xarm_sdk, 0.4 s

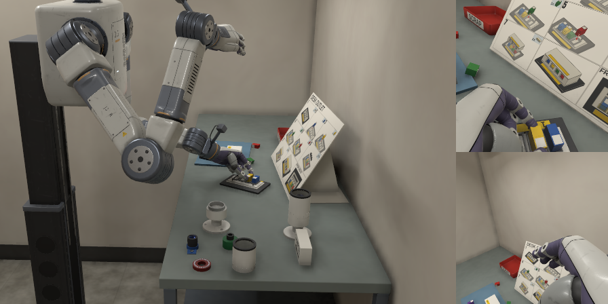R 405 -67 493, -20 75 -63, 84 46 28, 96, tips 15 -12 123, 21 106 124, 4 106 125, -13 107 122, -28 104 102. L 513 157 38, 63 -33 -70, -45 -89 2, 13, tips 15 -28 124, 16 -67 125, 7 -45 63, -10 -43 56, -22 -42 51. Base. Camera 447 -1429 700, 0 94 -34, 100 1 2
right.set_servo_cartesian([405.1, -67.0, 492.7, 155.6, -46.4, 137.0])
right.set_gripper_position(850)
right.move_thumb(14.9, -12.0, 123.1)
right.move_index(21.1, 105.6, 124.2)
right.move_middle(3.9, 106.3, 125.3)
right.move_ring(-12.6, 106.7, 121.6)
right.move_little(-28.1, 104.4, 102.2)
left.set_servo_cartesian([512.5, 157.3, 38.1, 178.5, -45.6, -25.7])
left.set_gripper_position(116)
left.move_thumb(14.6, -27.6, 124.0)
left.move_index(16.1, -66.5, 125.1)
left.move_middle(6.7, -44.7, 62.9)
left.move_ring(-10.3, -43.2, 56.1)
left.move_little(-22.0, -42.0, 50.6)
base.move(0.0, 0.0, 0.0)

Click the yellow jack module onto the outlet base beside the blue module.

right.set_servo_cartesian([405.4, -66.8, 492.7, 155.6, -46.4, 137.0])
left.set_servo_cartesian([513.5, 156.6, 28.8, 178.4, -45.6, -25.7])
left.set_gripper_position(0)
left.move_thumb(20.5, -68.2, 104.5)
left.move_index(22.6, -27.8, 105.4)
left.move_middle(6.7, -44.8, 62.8)
left.move_ring(-10.6, -42.6, 55.9)
left.move_little(-22.0, -42.1, 51.6)
base.move(0.0, 0.1, 0.0)
